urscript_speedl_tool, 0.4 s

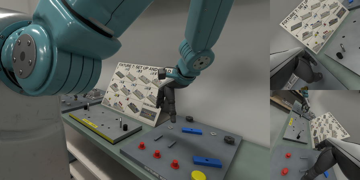R 111 200 489, 0 100 0, -21 0 98, 96, tips 15 -12 123, 21 106 124, 4 106 125. L -313 279 880, -1 100 -2, -83 -2 -55, 17, tips 15 -24 124, 15 -70 126, 6 -43 72. Base. Camera 355, 1 25 97, 100 -4 0

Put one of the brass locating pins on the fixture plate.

speedl(in_tool([0.000, 0.000, 0.000, 0.00, 0.00, 0.00]), a=5) # right
rq_move(0) # right
set_thumb([0.000, 0.000, 0.000]) # right
set_index([0.000, 0.000, 0.000]) # right
set_middle([0.000, 0.000, 0.000]) # right
speedl(in_tool([-0.196, 0.008, 0.002, 0.02, -0.01, 0.01]), a=5) # left
rq_move(209) # left
set_thumb([0.000, 0.000, 0.000]) # left
set_index([0.000, 0.000, 0.000]) # left
set_middle([0.000, 0.000, 0.003]) # left
set_base([0.000, 0.000, 0.000])
